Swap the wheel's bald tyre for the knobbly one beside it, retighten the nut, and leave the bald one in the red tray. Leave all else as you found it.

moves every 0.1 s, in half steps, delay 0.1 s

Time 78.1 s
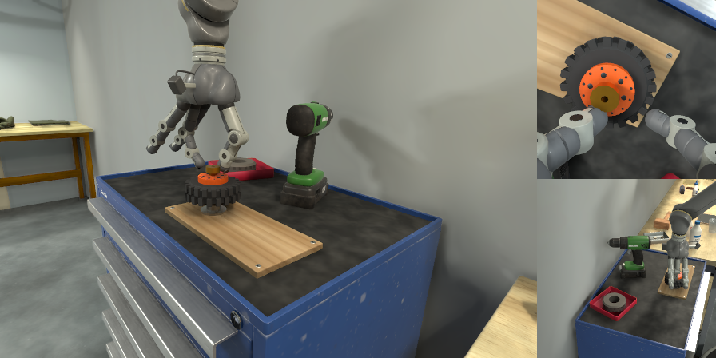C516 R474534395500600500409500541039t500466676i530625657m500529678r470623659e425403334

R465500463500482500500
R458500482500480500500r500501499
R453502500498480501500t500503499
R446502525498480501500t500506499
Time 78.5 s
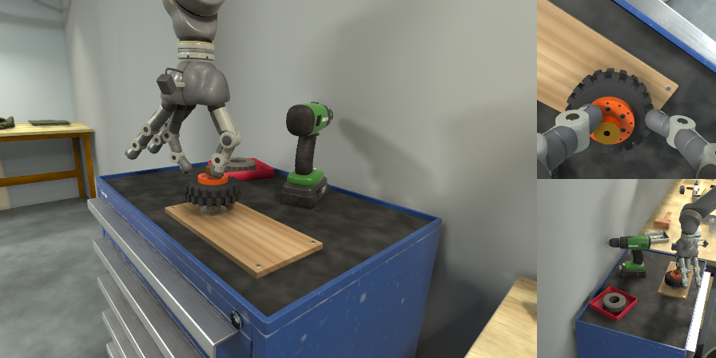C516 R466534389500600500404500528043t500463677i530625657m500529678r470625656e422400329

R450500548500480500500t500507498
R493500556502478499500
R543502540501478502500t500504499
R558500510501478502500t500501500
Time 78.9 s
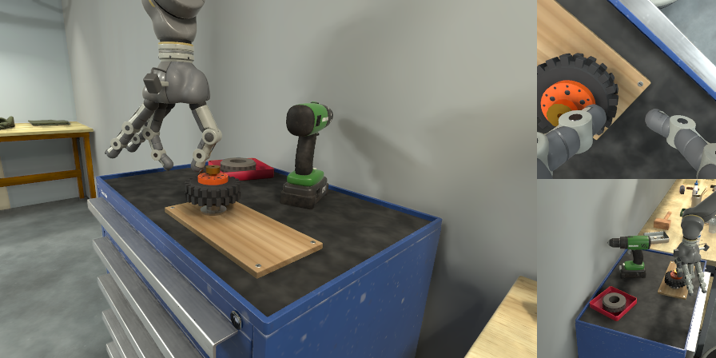C516 R462534398501600500401501516037t500469676i530625657m500529678r470625657e423403334

R549498486501480502500
R534498469500480500500t500497501
R523500454500482500500t500496501
R506500446500482500500t500497501
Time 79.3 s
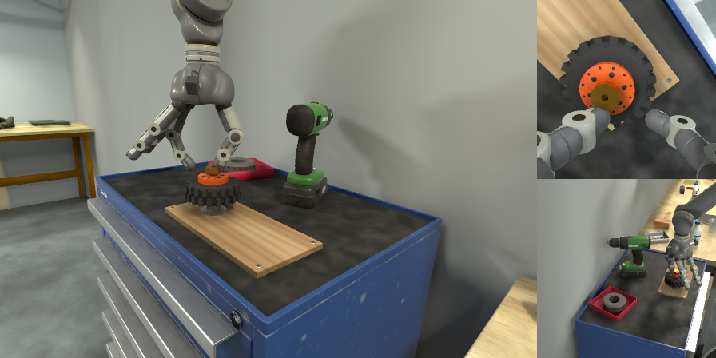C516 R472534396500600500400500499037t500469676i530625657m500529678r470625657e427402332

R489500452500482500500
R473500466500482500500t500501500
R465500477500482500500t500503499
R456500485498482501500t500505499
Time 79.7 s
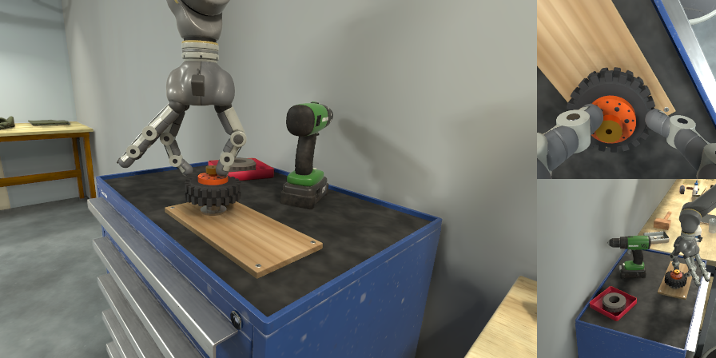C516 R470534386500600501401500484043t500462677i530625657m500529678r470625657e426399326

R448500498498480501500t500508498
R450500526500478500500t500508498
R462500546500478500500t500507498
R497502550500480500500t500502500e501512535
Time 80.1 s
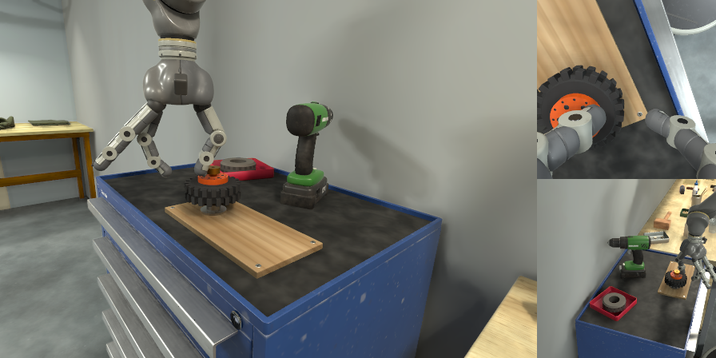C516 R460534389500600500404500472036t500469675i530625657m500529678r470625657e423399326

R532500545500480500500t500499500
R549500519501482502500t500498501
R550500494501482502500
R543498478502482499500
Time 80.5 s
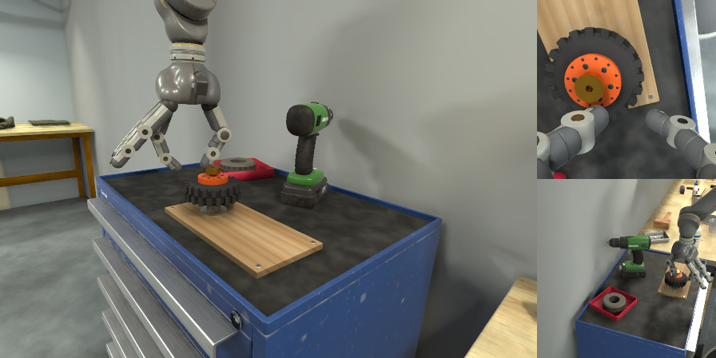C516 R469534395499600500410499456036t500470676i530625657m500529678r470625657e427402331

R534500473502482499500
R527500478500482500500
R523500487500484500500e529502486
R514500496500490500500e529502486
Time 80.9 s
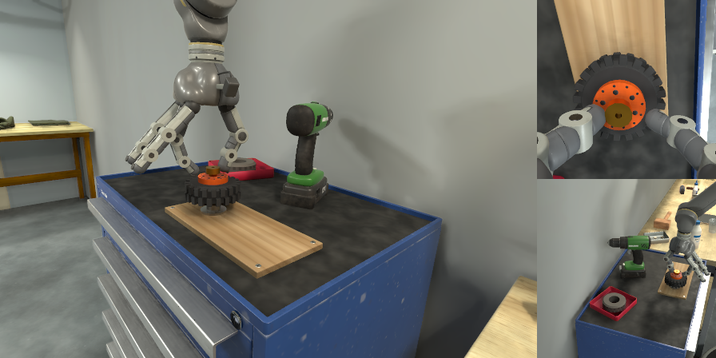C516 R474534391500600500416500445038t500468676i530625657m500529678r470625657e432402329

Re514502493
hold
hold
R500500500499500498500
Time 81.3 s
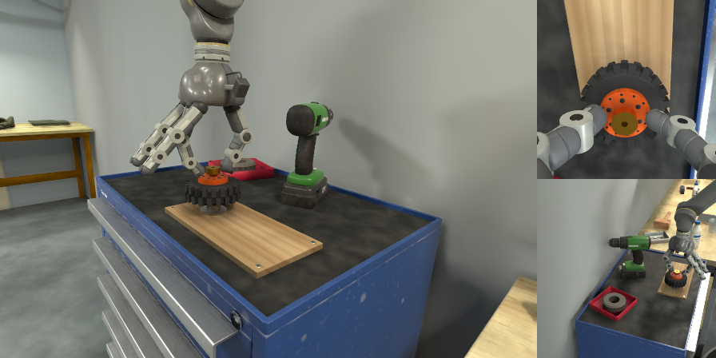C516 R476534391500600500418500443037t500469676i530625657m500529678r470625657e433402328

hold
hold
hold
R498500505t500506500m500495500
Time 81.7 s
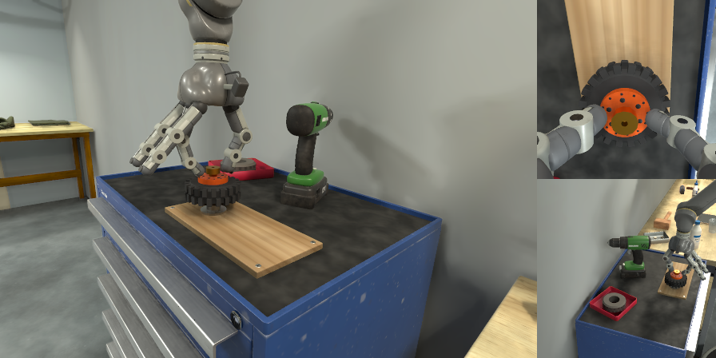C516 R476534391500600500418500443037t500469676i530625657m500529678r470625657e433402328

R497500508
R497500508m500495500
R499500503t500506500m500495500
Rt500506500m500495500
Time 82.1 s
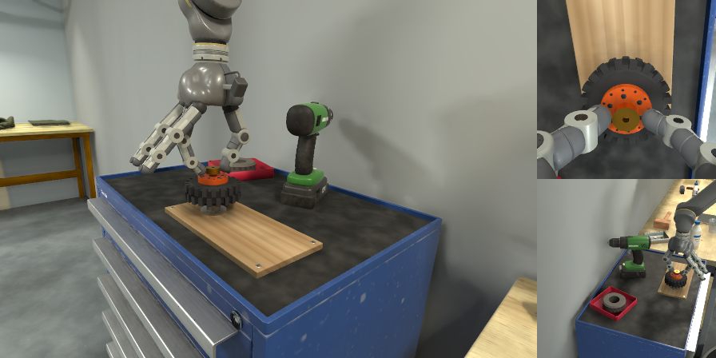C516 R475534393500600500418500443026t500474676i530625657m500523678r470625657e433402329

Rt500502500m500495500
Rt500505498i500499501m500492497r500499501
Rt500515493i500496504m500477490r500494505
Rt500525488i500493506m500464481r500493506
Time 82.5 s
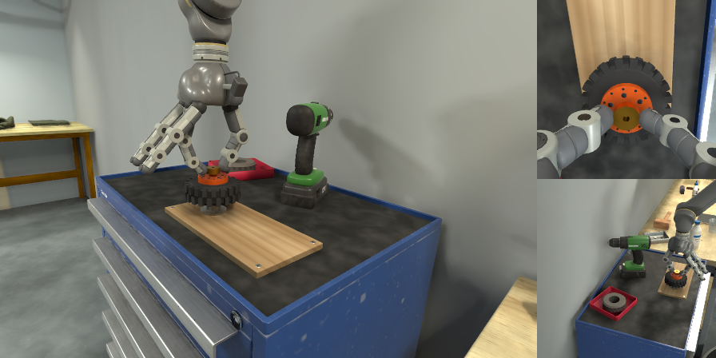C516 R475534393500600500418500443021t500477676i530623659m500521677r470622659e433402329

Rt500527487i500491507m500461479r500493506
R500498500500506500500t500527488i500490507r500492506
R500498500500544500500i500493505m500462480r500492506
R499498498500584500500t500524489i500497502m500464482r500492506
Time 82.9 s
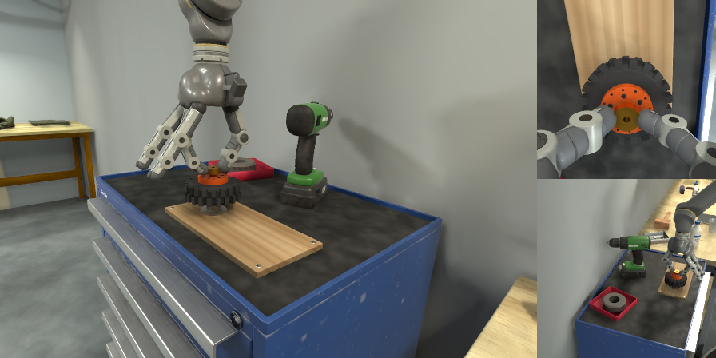C516 R475534393500600500411500455019t500478675i530608670m500520677r470614665e433402329

R499498498500600500500r500492505
R499498498500602500500t500526488m500462480r500492505
R499498498500604500500r500493504
R497498499499604498500i500503498r500492504
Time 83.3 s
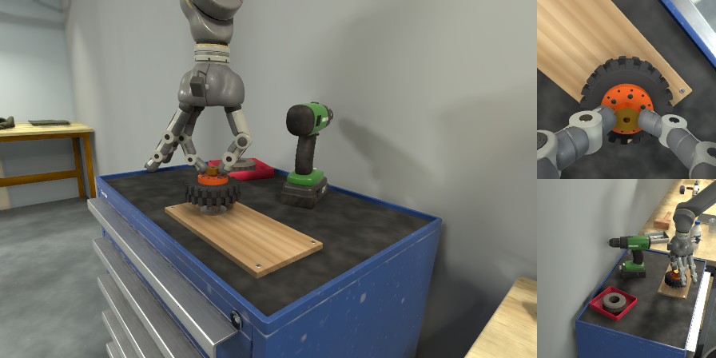C516 R475534393500600500409500541019t500478675i530605672m500520677r470604672e430403332

R497498499499604498500
R497498499500604500500r500494503
R497498499500604500500r500494503
R497498499500606500500
